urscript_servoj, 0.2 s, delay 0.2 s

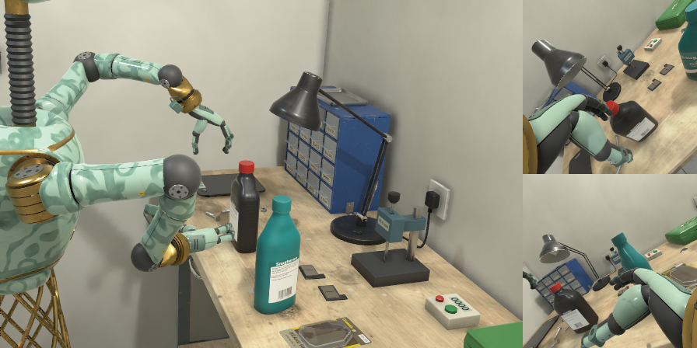R joints 106 18 20 129 -38 82 51, 397 -17 171, 29 94 -18, 96 -30 1, 81, tips 13 -10 103, 18 88 104, 3 89 105. L joints 137 52 53 102 90 59 -133, 464 218 266, 1 0 -100, -100 2 -1, 61, tips 12 -3 104, 18 -76 105, 3 -76 105. Torso joints 779. Camera 106 -1180 726, 31 89 -34, 95 -31 6
servoj([1.8532, 0.3207, 0.3472, 2.2473, -0.6630, 1.4309, 0.8901]) # right
rq_move(0) # right
set_thumb([0.013, -0.010, 0.103]) # right
set_index([0.018, 0.088, 0.104]) # right
set_middle([0.003, 0.089, 0.105]) # right
servoj([2.3963, 0.9022, 0.9247, 1.7846, 1.5789, 1.0378, -2.3158]) # left
rq_move(62) # left
set_thumb([0.012, -0.003, 0.104]) # left
set_index([0.018, -0.076, 0.105]) # left
set_middle([0.003, -0.076, 0.105]) # left
set_torso([0.779])

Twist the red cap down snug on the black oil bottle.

servoj([1.8535, 0.3208, 0.3475, 2.2432, -0.6619, 1.4267, 0.8931]) # right
set_index([0.018, 0.089, 0.105]) # right
set_middle([0.003, 0.088, 0.105]) # right
servoj([2.4419, 0.9512, 0.9151, 1.8732, 1.5680, 1.0723, -2.2816]) # left
